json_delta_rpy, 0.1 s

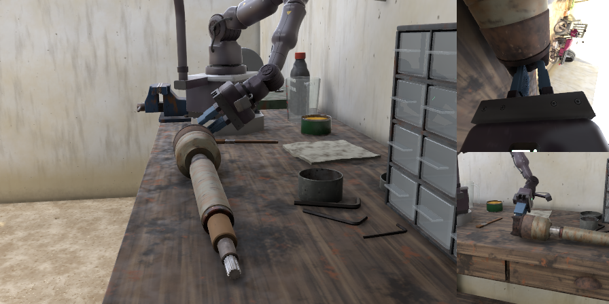R 142 -401 974, -71 -42 -57, -43 -38 82, 19. Camera 626 -1290 1169, -42 87 -25, 90 43 -2

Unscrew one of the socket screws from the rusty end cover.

{"arm": {"position": {"x": -0.9, "y": -0.4, "z": 1.1}, "rotation": {"roll": 5.6, "pitch": -8.1, "yaw": -1.3}, "grip": 0.21}}
